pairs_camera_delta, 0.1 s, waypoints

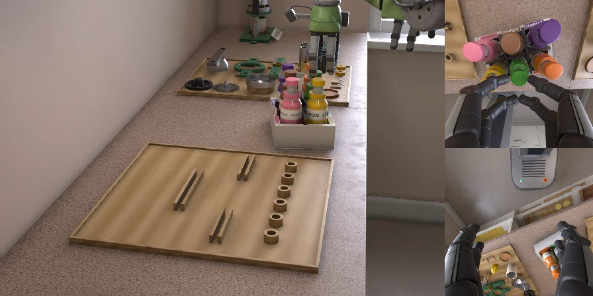R 445 -256 1508, 0 92 40, -57 33 -75, 126, tips 18 -74 147, 18 74 147, -18 74 147, -18 -74 147. L 231 -178 1480, 2 92 40, 27 -39 88, 28, tips 19 21 144, 18 -23 145, -18 -8 140, -18 7 141. Base. Camera 591, 0 -92 -40

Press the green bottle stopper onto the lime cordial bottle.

R: position x=-1 y=+0 z=+0 | L: position x=+30 y=-33 z=-25 rotation rx=-0.2 ry=+0.0 rz=-0.1 grip=-1 thumb thumb_x=+0 thumb_y=+1 thumb_z=+1 index index_x=+0 index_y=+1 index_z=+1 middle middle_x=+0 middle_y=-9 middle_z=+3 ring ring_x=+0 ring_y=+10 ring_z=+3 | base forward=+0 left=+0 turn_left=+0.0
